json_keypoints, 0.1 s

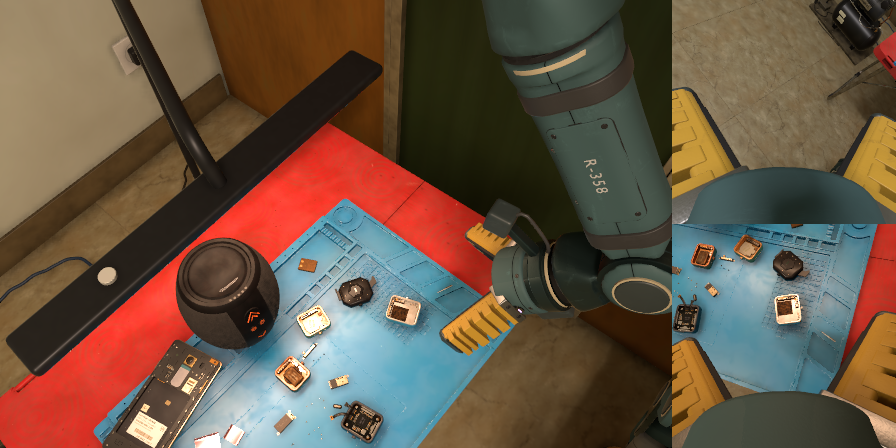R 3 -486 554, 27 -68 -68, -93 -37 0, 87. L 458 54 669, 51 -64 -57, -70 -69 16, 87. Camera 276 -384 1116, -37 -40 -84, -66 75 -7
{"right": {"points": [-29.6, -404.8, 636.2, 53.0, -466.1, 554.4, -46.3, -506.2, 554.3]}, "left": {"points": [397.6, 131.8, 737.7, 420.9, 17.4, 677.5, 496.1, 91.6, 660.5]}}

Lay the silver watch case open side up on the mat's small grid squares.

{"done": true}
